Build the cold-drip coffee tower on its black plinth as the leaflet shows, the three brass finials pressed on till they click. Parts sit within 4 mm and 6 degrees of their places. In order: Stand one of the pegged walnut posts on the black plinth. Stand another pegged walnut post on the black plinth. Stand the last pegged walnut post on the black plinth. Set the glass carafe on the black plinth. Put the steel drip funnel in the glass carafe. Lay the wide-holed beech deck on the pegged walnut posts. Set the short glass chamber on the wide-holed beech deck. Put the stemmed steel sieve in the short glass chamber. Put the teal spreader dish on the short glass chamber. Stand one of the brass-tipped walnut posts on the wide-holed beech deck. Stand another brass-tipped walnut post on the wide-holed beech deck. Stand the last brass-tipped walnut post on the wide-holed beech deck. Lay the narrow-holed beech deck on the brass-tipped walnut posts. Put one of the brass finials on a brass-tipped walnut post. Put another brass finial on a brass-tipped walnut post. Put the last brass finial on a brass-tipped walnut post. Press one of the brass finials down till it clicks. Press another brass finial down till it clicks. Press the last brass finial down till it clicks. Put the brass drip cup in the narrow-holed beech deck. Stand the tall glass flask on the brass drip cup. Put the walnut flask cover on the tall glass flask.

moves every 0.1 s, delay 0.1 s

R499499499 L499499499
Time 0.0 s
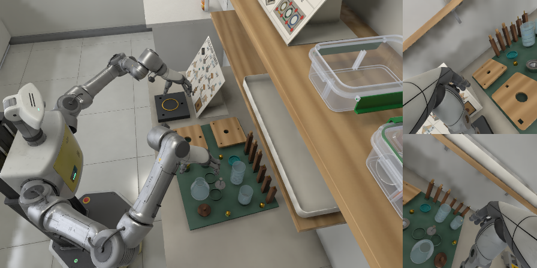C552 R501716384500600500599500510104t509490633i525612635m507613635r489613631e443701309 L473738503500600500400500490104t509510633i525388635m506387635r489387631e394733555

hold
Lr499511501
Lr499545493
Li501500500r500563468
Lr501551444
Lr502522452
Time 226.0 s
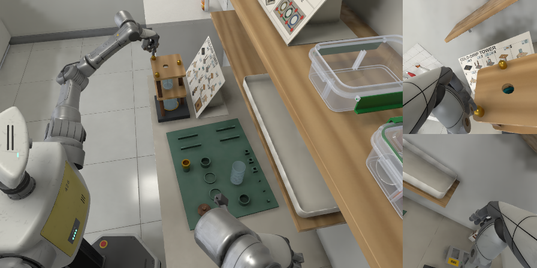C552 R540668293500600500600500501104t509490633i525612635m507613635r489613631e476653225 L442712553500600501427501432000t522452587i520456631m507453580r490457572e363700485

L497511502i498490504
L497501502
L497492501i498491503
L498483500i499492502
L498480498i500498501
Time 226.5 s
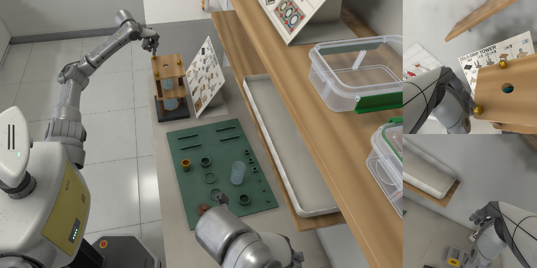C552 R540668295500600500600500501104t509490633i525612635m507613635r489613631e476653225 L442711554500600500427500432000t522453587i518446635m507453580r490457572e364699486

L498486496i500502500
hold
Li500502499
hold
hold
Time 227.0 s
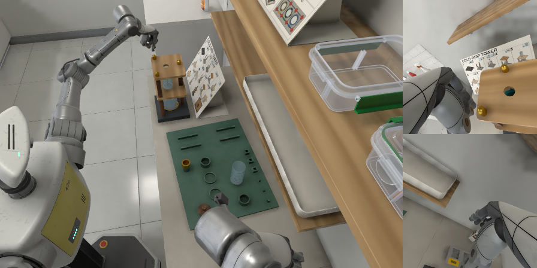C552 R540668294500600500600500501104t509490633i525612635m507613635r489613631e475653225 L442707553500600500427500432000t522453587i519450634m506453580r490457572e364697486

L508498496i500498501
L519498491i500498501
L531498487
L538499485
L542498484
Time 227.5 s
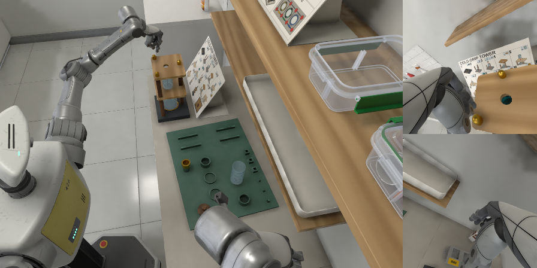C552 R540668294500600500600500501104t509490633i525612635m507613635r489613631e475653225 L449707551499600500427500432000t522453587i519449634m506453580r490457572e367696487

L542498484e522484505
L541498484e523481505
L537500484e521482504
L525508489
L512515494
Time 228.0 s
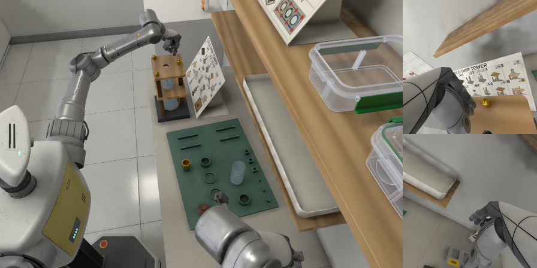C552 R540668295500600500600500501104t509490633i525612635m507613635r489613631e475653225 L471707544499600500427499432000t522453587i519449634m506453580r490457572e378688490

L503517498
L499515499
L498513499i499499500
L497517499499499500500i499497501
L497517500
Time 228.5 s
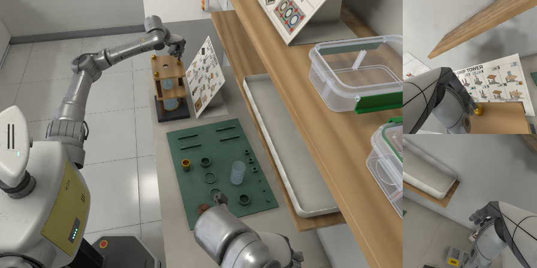C552 R540668294500600500600500501104t509490633i525612635m507613635r489613631e475653225 L475712542501600501427501432000t522453587i519453633m506453580r490457572e379689490

L497515501
L496506501i499494502
L496496501i499493502
L497487501i499494502
L498479499
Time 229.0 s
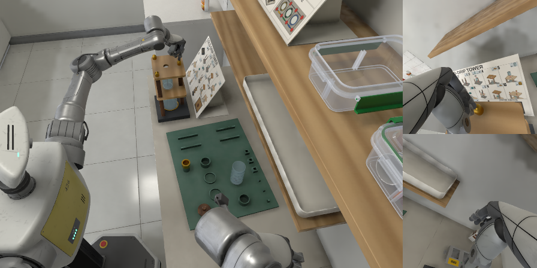C552 R540668294500600500600500501104t509490633i525612635m507613635r489613631e476653225 L475712542500600500427500431000t522453587i519449634m507453580r490457572e379689490

L498482497i500499500
Li500502499
hold
Li500502500
Li500502500
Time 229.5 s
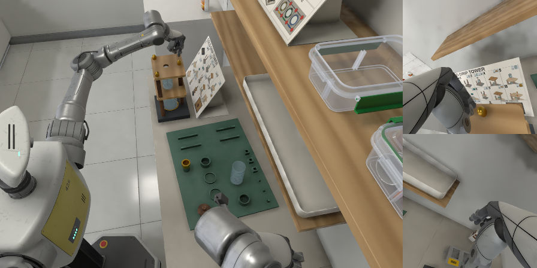C552 R540668294500600500600500501104t509490633i525612635m507613635r489613631e475653225 L475707542500600500427500431000t522453587i519448634m507453580r490457572e380687490

Li500501500
L494498495i500499500
L487498488
L478499481
L470499474i500498501e474517495
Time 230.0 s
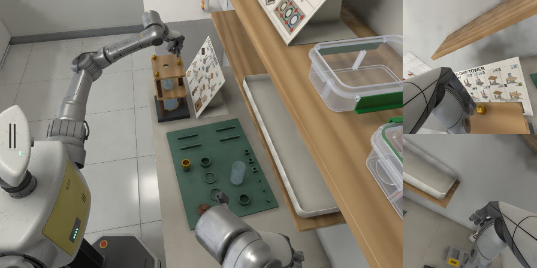C552 R540668295500600500600500501104t509490633i525612635m507613635r489613631e475653225 L473707541500600500427500431000t522453587i519450634m507453580r490457572e378689490

L465499470
L463499468
L464500468500501501500
L465500469
L471505475
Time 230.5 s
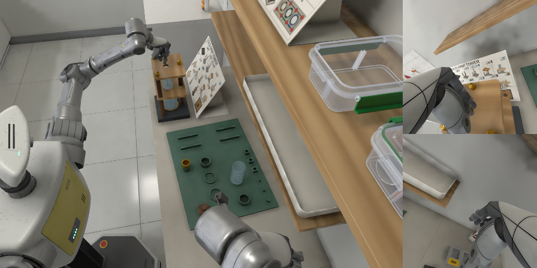C552 R540668294500600500600500501104t509490633i525612635m507613635r489613631e475653225 L457707526501600501427501431000t522453587i519449634m507453580r490457572e364700485

L482513484
L492518493
L498516497
L499514499
L499516499i499498501
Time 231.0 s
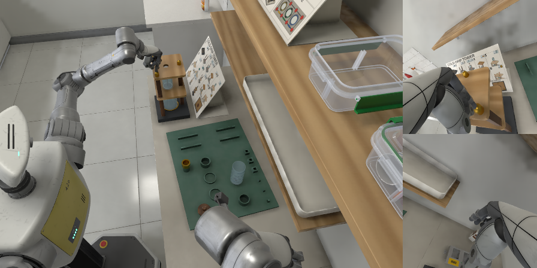C552 R540668294500600500600500501104t509490633i525612635m507613635r489613631e476653225 L449712519501600501427501432000t522453587i519450634m507453580r490457572e356707481

L498517500
L498517500i499494502
L498511501
L498500502i497487505
L498490502i497485506
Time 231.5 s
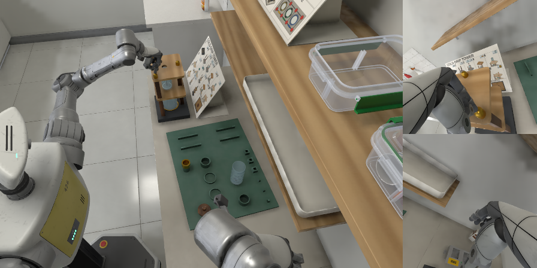C552 R540668294500600500600500501104t509490633i525612635m507613635r489613631e476653225 L449713518501600501427501432000t522453587i520458630m507453580r490457572e357708481

L498483500i498489504
L498481498i500498500
Li501504499
hold
Li500504499
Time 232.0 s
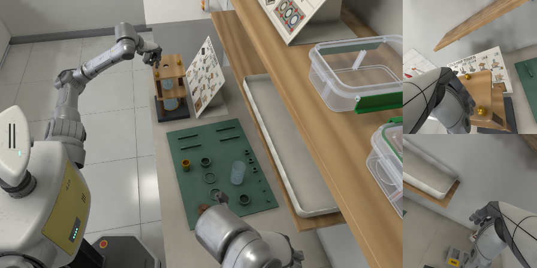C552 R540668295500600500600500501104t509490633i525612635m507613635r489613631e476653225 L449707519500600500427500432000t522453587i518445635m507453580r490457572e358705483

L499499500i500502499
hold
hold
L499498499i500498501
Li500498501
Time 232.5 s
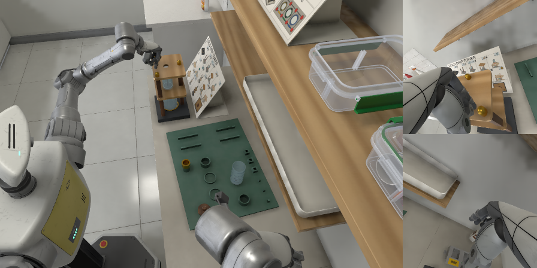C552 R540668295500600500600500501104t509490633i525612635m507613635r489613631e476653225 L449707519500600500427500432000t522453587i519451634m507453580r490457572e358705483

hold
hold
Lt500499502i499496501m500500501
L498499499t498501519i499481504m500499512
Lt493519541i499465505m499488535
Lt489543543i504450501m499457549
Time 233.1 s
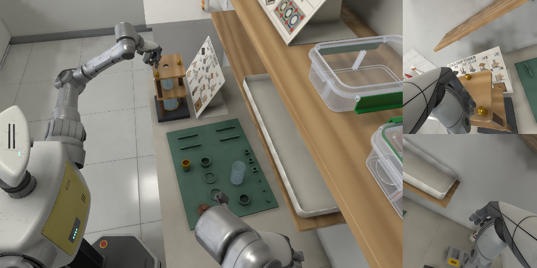C552 R540668295500600500600500501104t509490633i525612635m507613635r489613631e476653225 L449707519500600500427500432000t522452593i518445636m507453584r490457572e358705483

Lt489553524i505458497m501443538
Li503476496m501455516
Li504486496m501473502
Lt499506499
hold
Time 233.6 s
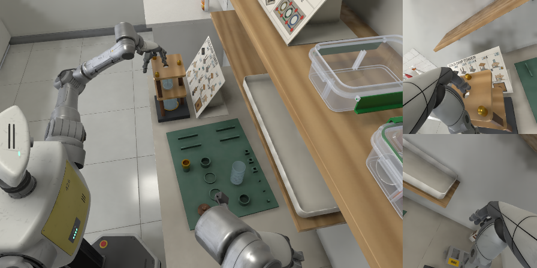C552 R540668295500600500600500501104t509490633i525612635m507613635r489613631e476653225 L449707519500600500427500432097t509507634i523394637m506393635r490457572e358705483

Lm500499500
L501500494t501494500i501498499m500505500
L504502485t501491500i501502499m500509500e499498500
L508506473500501500500t502490500i501505499m500511500
L511510463500503500500t502490500i500506498m500511500
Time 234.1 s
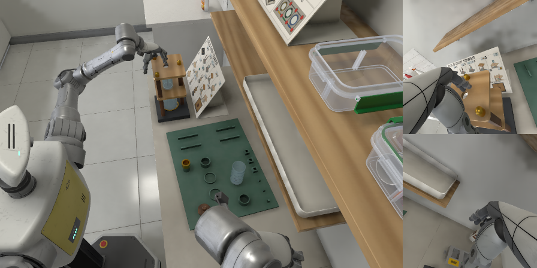C552 R540668295500600500600500501104t509490633i525612635m507613635r489613631e476653225 L450708516500600500427500432091t510502634i526395637m507394635r490457572e358704483

L514515457500505500500t501494500i500507499m500510500
L515520455500507500500t501494500i500508500m500505500
L515525456499508500500t501494500m500505500
L515528457499509499500t500498500i500501500m500501500
L515530458499509499500t500494500i500503500m500503500r500500499
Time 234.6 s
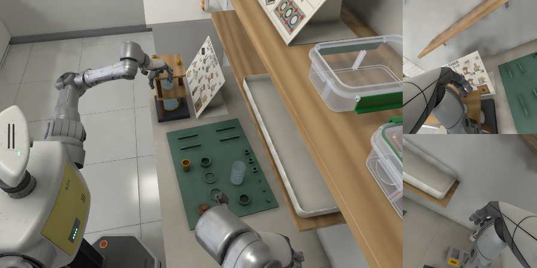C552 R540668294500600500600500501104t509490633i525612635m507613635r489613631e476653225 L458717496499600501421500439070t512492634i526406635m506406635r490457572e359708482

L514532459499509499500t500499500i500502500m500501500r499500500
L514533461499508500500t500497500m500502500e507508500
L514534461500508500500t500501500i500501500e509507501
L514534461500508500500
L514534461499508499500r501500500
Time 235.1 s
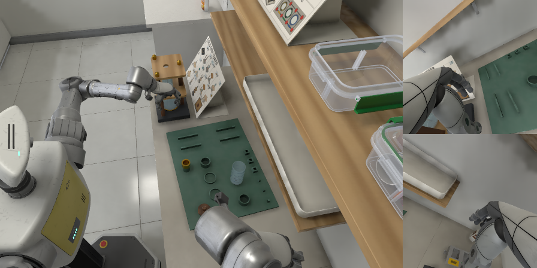C552 R540668294500600500600500501104t509490633i525612635m507613635r489613631e476653225 L466734476499600501413500451064t512488634i526408635m506408635r489457571e361712482

L514534462499507499500
L514534462500506499500
L515534462500506500500e523515500
L515534461499506500500
L515534461499505500500
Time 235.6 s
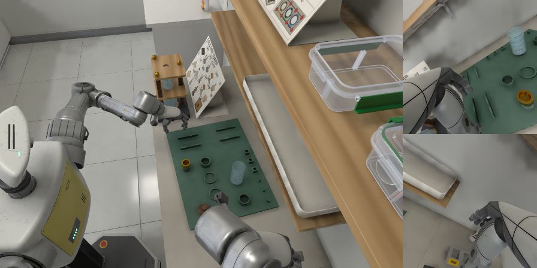C552 R540668295500600500600500501104t509490633i525612635m507613635r489613631e476653225 L474752456500600501407500462065t512489634i526408635m506409635r490456571e371720481

L514533461500504499500
L514532462500503499500
L513530464
L511525470499501500500
L508518477
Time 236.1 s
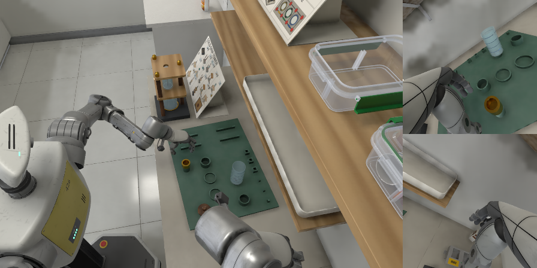C552 R540668294500600500600500501104t509490633i525612635m507613635r489613631e476653225 L483771435500600501405500468065t512489634i526408635m506409635r490456571e386738474

L504511486
L501504494
L499500499
hold
hold
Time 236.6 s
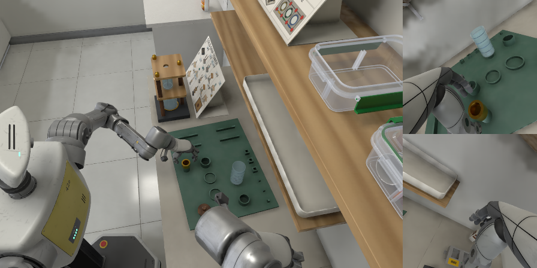C552 R540668294500600500600500501104t509490633i525612635m507613635r489613631e475653225 L485775430500600500405500469065t512489634i526408635m506409635r490456571e388742471

hold
L499506500500501500500t500498500i500502500m500501500
L500514501t501495500i500505500m500505500
L499517500i500505500
L499515499500501499500t501495500i500505500m500505500
L499509499t501496500i500505500m500505500
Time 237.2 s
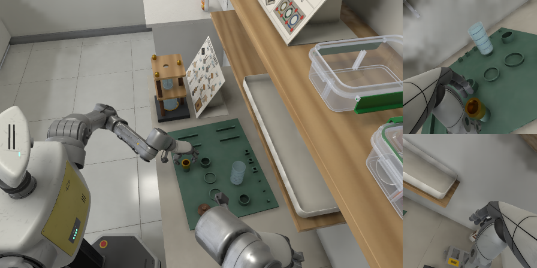C552 R540668294500600500600500501104t509490633i525612635m507613635r489613631e476653225 L486780431500600500405500469057t513485634i526413635m506413635r490456571e387743470

Lt501496500i500505500
Li500501500m500501500
L499499500t500493500i500503500m500503500r500500498
Lt500499500r499500500
Lt500497500i500505500m500504500
